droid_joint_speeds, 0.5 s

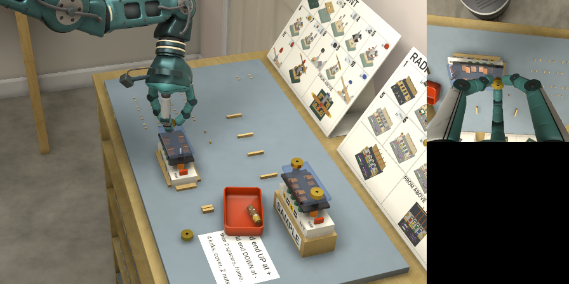R joints 5 47 33 -28 -109 -46, 546 -91 939, -1 0 -100, 78 62 0, 18, tips 0 -17 153, 15 9 152, -15 9 153. Torso joints 824. Base. Camera -174 -954 1737, 56 57 -61, 72 -69 2

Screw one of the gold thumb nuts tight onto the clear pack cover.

[-0.04, -0.21, 0.42, -0.22, 0.07, -0.52, 0.84, 0.000, -0.022, 0.007, 0.024, 0.015, 0.011, -0.025, 0.014, 0.008, 0.000, 0.000, 0.000, 0.000]
